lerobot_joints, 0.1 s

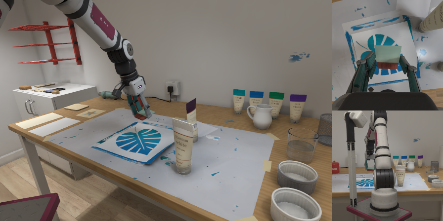R joints -49 29 8 98 -12 37 29, 690 479 134, 21 20 -96, 57 -82 -5, 60. Torso joints 286. Camera 660 -252 387, 16 93 -33, 98 -19 -7
{"j1.pos": -48.6, "j2.pos": 29.3, "j3.pos": 8.0, "j4.pos": 97.8, "j5.pos": -11.9, "j6.pos": 36.8, "j7.pos": 29.4, "grip.pos": 50, "t1.pos": 286.2}

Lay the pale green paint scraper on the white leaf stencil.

{"j1.pos": -47.7, "j2.pos": 36.2, "j3.pos": 10.6, "j4.pos": 92.2, "j5.pos": -10.3, "j6.pos": 43.6, "j7.pos": 25.1, "grip.pos": 42, "t1.pos": 286.2}
